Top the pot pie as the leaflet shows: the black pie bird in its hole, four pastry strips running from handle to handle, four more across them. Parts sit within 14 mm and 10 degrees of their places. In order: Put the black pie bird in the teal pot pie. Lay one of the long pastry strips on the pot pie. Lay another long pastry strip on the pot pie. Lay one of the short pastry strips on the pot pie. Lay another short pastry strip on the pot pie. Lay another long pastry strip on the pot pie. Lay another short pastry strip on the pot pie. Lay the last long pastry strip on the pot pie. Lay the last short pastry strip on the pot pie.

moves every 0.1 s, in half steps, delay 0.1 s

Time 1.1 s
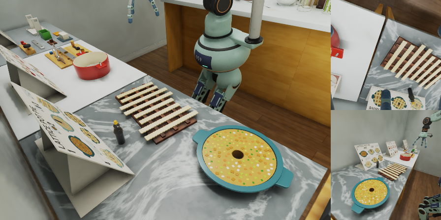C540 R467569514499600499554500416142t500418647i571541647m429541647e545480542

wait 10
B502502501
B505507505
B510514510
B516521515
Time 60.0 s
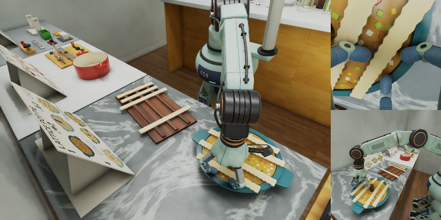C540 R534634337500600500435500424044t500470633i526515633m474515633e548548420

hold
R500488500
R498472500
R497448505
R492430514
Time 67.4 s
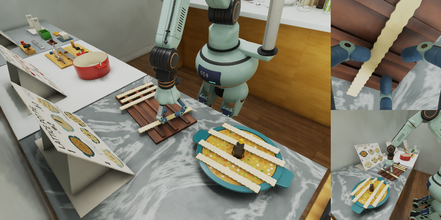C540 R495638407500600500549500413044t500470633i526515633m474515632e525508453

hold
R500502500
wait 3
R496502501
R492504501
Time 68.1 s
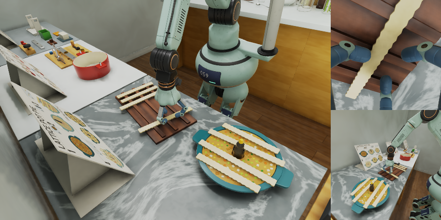C540 R495639407500600500549500413044t500470632i526515633m474515632e524509452

R492506501
R492506501
R494508501
R498510500
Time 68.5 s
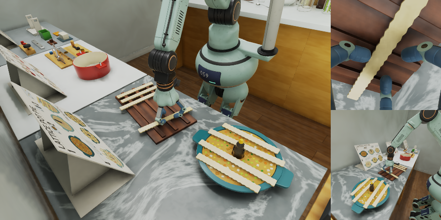C540 R493640407500600500549500413044t500470632i526515633m474515632e523510452

R500512500
R500510500
R500508500
R500508500
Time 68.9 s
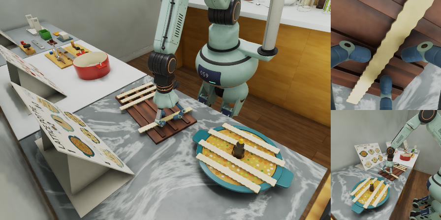C540 R493642407500600500549500413044t500470632i526515633m474515632e522511451

R500510500
R500510500
R500508500
R500500500
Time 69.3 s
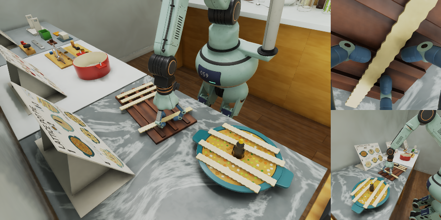C540 R493644407500600500549500413044t500470632i526515633m474515632e522512451

Rt500499502
hold
R500500500
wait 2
R502498500
R504498499t500505500i496498500m504498500
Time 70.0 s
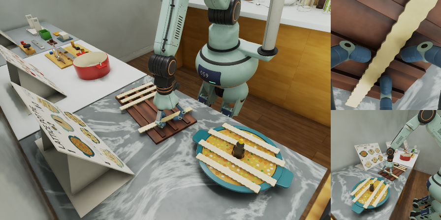C540 R493644407500600500549500413044t500470633i526515633m474515632e522512451

Rt500506500
Ri496498500m504498500
Rt500504500i496497500m504497500
Rt500503500i496497500m504497500
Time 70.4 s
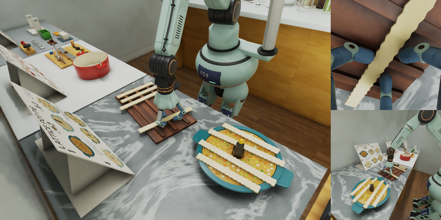C540 R493643407500600500549500413036t500475633i523513633m477514632e522512451

Rt500503500i496497500m504497500
Rt500498500i495497500m504498500
R500500500m501500500
Rt500498499i498498499
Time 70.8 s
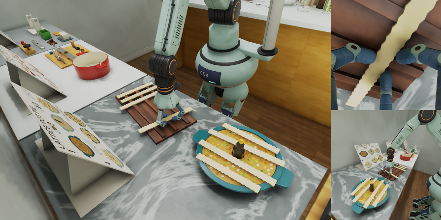C540 R493643407500600500549500413030t500476633i519511633m481512633e522512451

Rt500503498i498499498m502498498
Rt500506498i496497497m505496497
Rt500506498i496497497
Ri496497497m505497497
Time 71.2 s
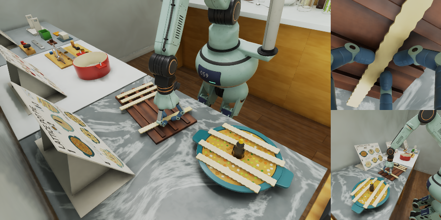C540 R493643407500600500549500413027t500476632i516510632m482511632e522512451

Rm503496498
Ri498496498
hold
hold
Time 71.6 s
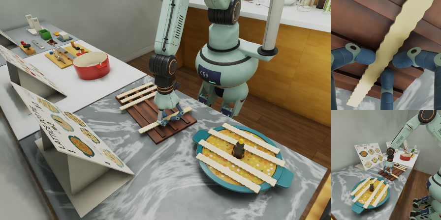C540 R493643407500600500549500413024t500476632i514510631m485511631e522512451

R500492500
R500482500
R500464498
R502446498t500505497i500496499m500497499
